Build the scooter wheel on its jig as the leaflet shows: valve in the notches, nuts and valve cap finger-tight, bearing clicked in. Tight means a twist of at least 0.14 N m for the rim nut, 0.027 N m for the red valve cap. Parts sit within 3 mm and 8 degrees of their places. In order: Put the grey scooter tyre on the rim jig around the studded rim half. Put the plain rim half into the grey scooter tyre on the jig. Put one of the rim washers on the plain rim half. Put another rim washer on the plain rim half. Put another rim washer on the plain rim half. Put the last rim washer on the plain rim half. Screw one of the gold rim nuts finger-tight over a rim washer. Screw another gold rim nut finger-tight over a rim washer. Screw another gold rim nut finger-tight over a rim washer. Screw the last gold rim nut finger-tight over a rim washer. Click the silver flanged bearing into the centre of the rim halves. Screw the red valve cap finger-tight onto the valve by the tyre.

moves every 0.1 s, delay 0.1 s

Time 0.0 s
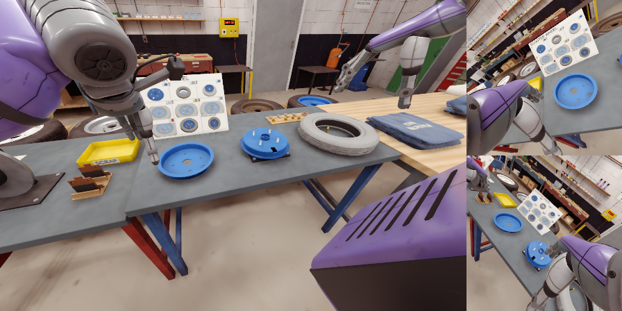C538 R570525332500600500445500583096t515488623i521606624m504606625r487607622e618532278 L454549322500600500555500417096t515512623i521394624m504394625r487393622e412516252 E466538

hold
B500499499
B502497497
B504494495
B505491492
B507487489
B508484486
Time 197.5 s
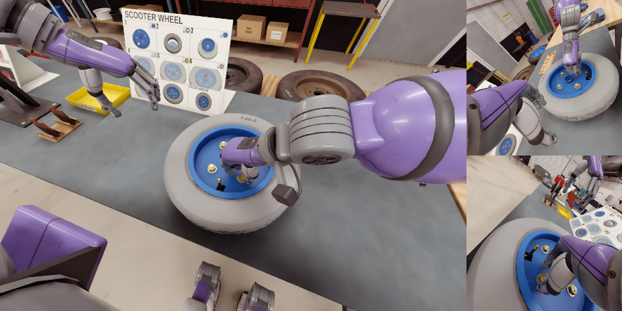C555 R504585293500600500416501554015t513525625i515565625m506544574r490540566e597523267 L448554321500600500407500464060t515491624i521415625m504416625r488415622e378530263 E519555

R520500509t502502500
R514502521t500498501
R499503524t499498500
R484501511
R479500491e487499513
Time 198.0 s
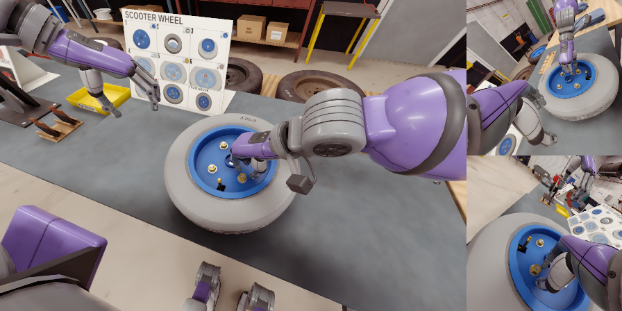C555 R508585299500600499416500554011t515528624i515565626m506544574r490540566e600522264 L448554321500600500407500464060t515491624i521415625m504416625r488415622e378530263 E519555

R487499479
R503499477
R516499488t506507500
R520500508t502503500
R518502519t501499501
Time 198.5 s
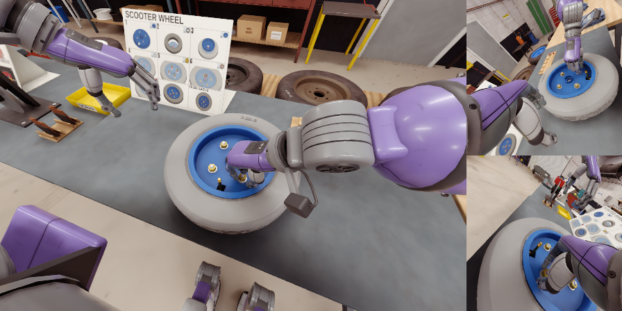C555 R508584292500600500416500554010t515530624i516566626m507544574r490540566e600522264 L448554321500600500407500464060t515491624i521415625m504416625r488415622e378530263 E519555

R511503515t499498500
hold
R501500500
hold
hold
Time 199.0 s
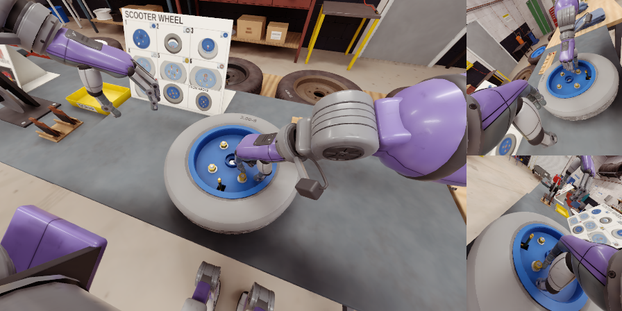C555 R512584297500600500416500554011t515528624i516565626m507544574r490540566e602522262 L448554321500600500407500464060t515491624i521415625m504416625r488415622e378530263 E519555

hold
hold
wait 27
R490500507e490498510
R480500510e482498518
R478500497e484501515
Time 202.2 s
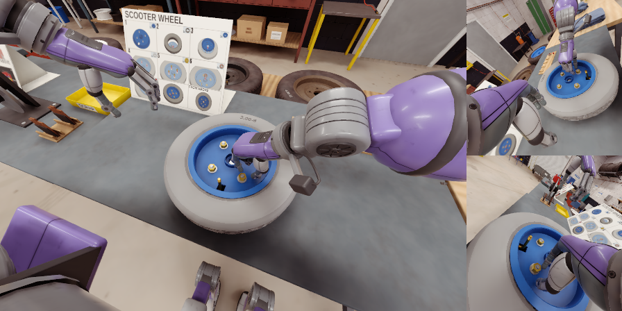C555 R509584299500600499416501554011t515528624i515565626m506544574r490540566e601521264 L448553321500600500407500464060t515491624i521415625m504416625r488415622e378530263 E519555

R483500481e491504508
R498500475t503502500e504503496
R512500481t508507500e515501486
R520500502e514497485
R518501519t501500500e509496491
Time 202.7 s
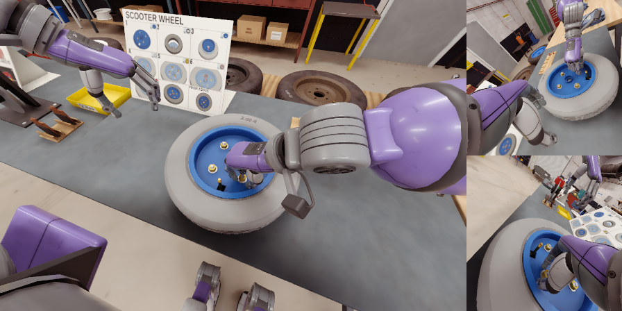C555 R508584292500600500416500554009t515530624i516565626m507544574r490540566e600522265 L448554321500600500407500464060t515491624i521415625m504416625r488415622e378530263 E519555

R504503524e496499504
R487501517e486500514
R479500498e486501514
R483500481
R498500476t503502500
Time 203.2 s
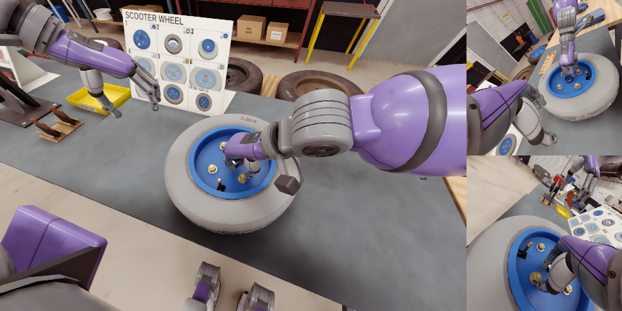C555 R505585297501600500416501554014t509525624i515565625m506544574r490540566e597521267 L448554321500600500407500464060t515491624i521415625m504416625r488415622e378530263 E519555

R512500481t509506500
R520500502
R518501519t501500500
R503503524
R487502517t499499500e485498515
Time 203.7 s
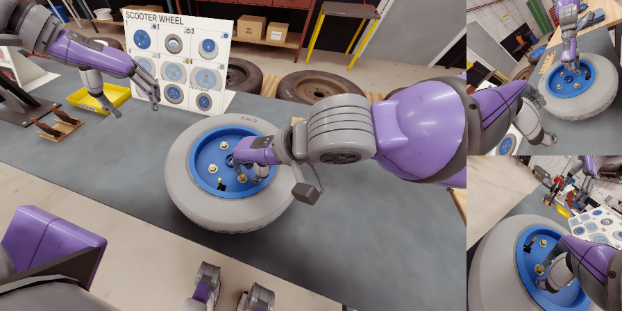C555 R511585297500600500416500554011t516529624i515567626m506544574r490540566e602521263 L448554321500600500407500464060t515491624i521415625m504416625r488415622e378530263 E519555

R479500498e485498515
R483499481e491501508
R498499476e505502496
R512499481t508506500e515501486
R520500502e515497485
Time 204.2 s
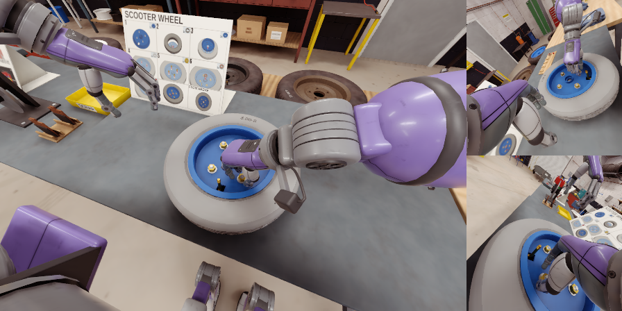C555 R505584292500600500416500554012t514527624i515565625m506544574r490540566e598521267 L448554320500600500407500464060t515491624i521415625m504416625r488415622e378529263 E519555

R518501519t501499500
R503503524
R487502517
R480500497
R483499482
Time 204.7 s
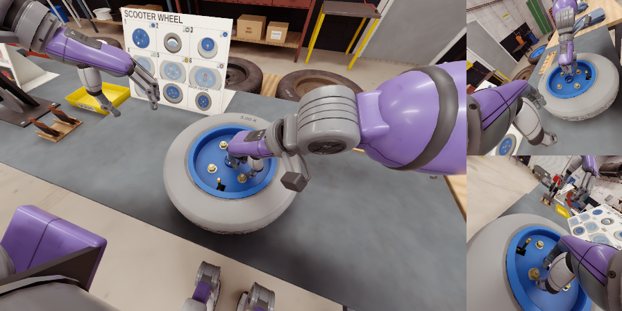C555 R506584299500600499416501554011t515528624i515564625m506544574r490540566e598520266 L448553320500600500407500464060t515491624i521415625m504416625r488415622e378530263 E519555

R496499486
R508499496t507507500
R510500502t505508500
hold
Rt500501500
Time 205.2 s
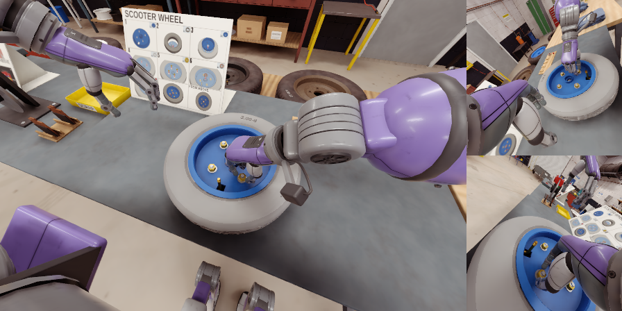C555 R507584295500600500416500554010t516529625i515565625m506544574r490540566e599521265 L448553320500600500407500464060t515491624i521415625m504416625r488415622e378530263 E519555

Rt499499500
R500500500500498500500e499496500
R500500500500490500500t499499500e499492500
R500500500500483500500
R500500500500488500500
R500499501
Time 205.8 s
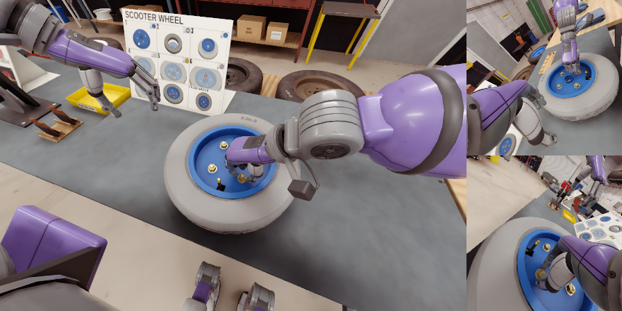C555 R507585295500600499409501542011t515528625i515565625m506544574r490540566e599519265 L448554321500600500407500464060t515491624i521415625m504416625r488415622e378530263 E519555

hold
hold
Rt500504500i500497500
R500500499t500506500i500495500
R500500499500504501500t500506500i500495500
R500500500500509501500t500501500i501495500
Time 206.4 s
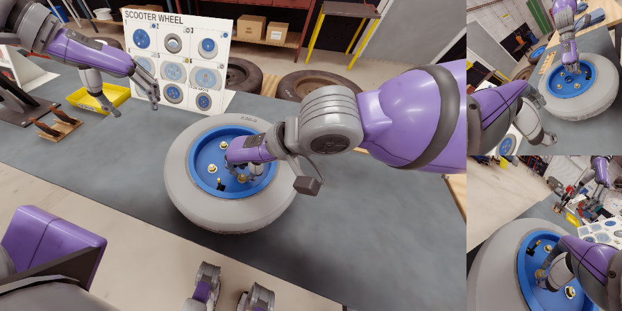C555 R507584295500600500408500539008t515531625i515562626m506544574r490540566e599519265 L448554321500600500407500464060t515491624i521415625m504416625r488415622e378530263 E519555

R500500500500510500500t501508497i501494498
R500500500500508500500t502518494i502485494m500500497r500500497
R500500500500507500500t503527489i504477489
R500500500501507500500t504527490m500500497r500500497
R499500500500507500500i504477490m500500497r500500497
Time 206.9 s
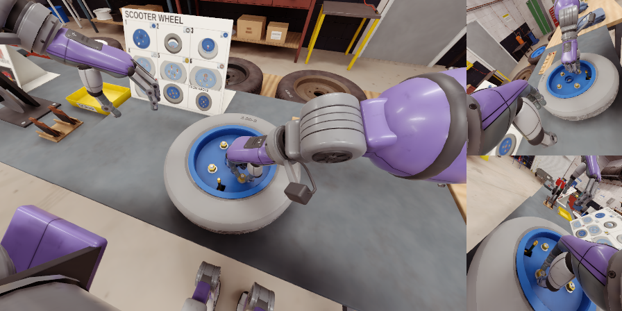C555 R507584295499600500415500552004t514533624i516559625m506544572r490540564e599520265 L448554321500600500407500464060t515491624i521415625m504416625r488415622e378530263 E519555

R500499500500507500500m500500497
R499499500500507500500t506526490m500500497r500500497
R499500500500506500500m500500497r500501497
R499500500500506500500
R499500499500507500500t507526490m500500497r500501497e498500502
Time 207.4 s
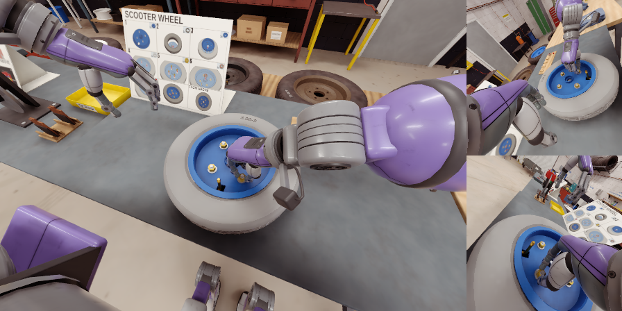C555 R507584295500600500422500563003t513533624i520558625m507544567r490541559e599522265 L448554321500600500407500464060t515491624i521415625m504416625r488415622e378530263 E519555

R499500499500507500500
R499500500500507500500t509526489m500500497r500501498
R499500500500507500500
R499500500500506500500
R499500500500506500500t510526489m500501499r500501500
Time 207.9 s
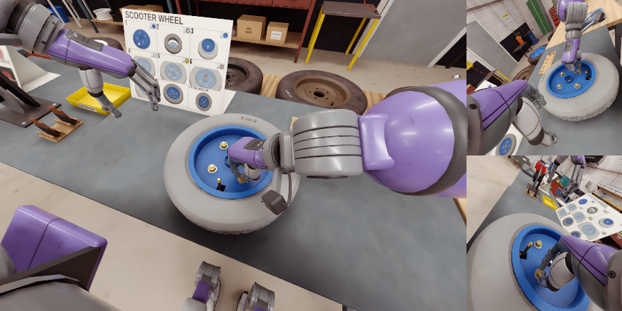C555 R507585295500600500431500573003t512534624i520558625m507544563r490542556e598523266 L448554321500600500407500464060t515491624i521415625m504416625r488415622e378530263 E519555

R499499500500507500500
R499499500500507500500t511526489
R498500500500507500500
R498500500500507500500t512527489
R499499500500506500500
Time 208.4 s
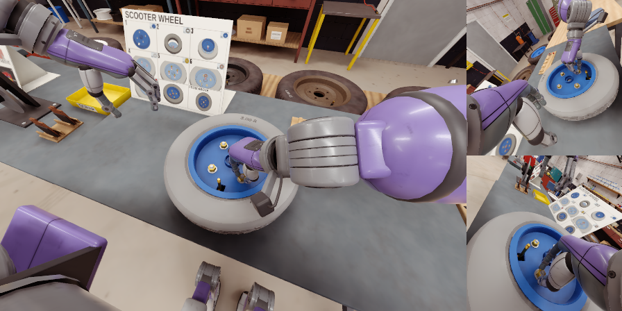C555 R507585295500600500441500581003t513533624i520558625m507545562r490543556e596525268 L448554321500600500407500464060t515491624i521415625m504416625r488415622e378530263 E519555

R499499500500504500500
R498500499
Rt513527489
hold
hold
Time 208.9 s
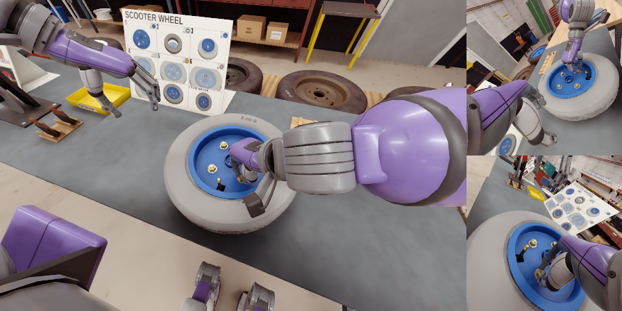C555 R507585295500600501447499584004t513533624i520558625m507545562r490543556e596525268 L448554321500600500407500464060t515491624i521415625m504416625r488415622e378530263 E519555

R498500500499501500500
R498500499499503500500t514527488i500477489e497497503
R498500499500504500500
R498500499500504500500
R499500499500504500500i502479491
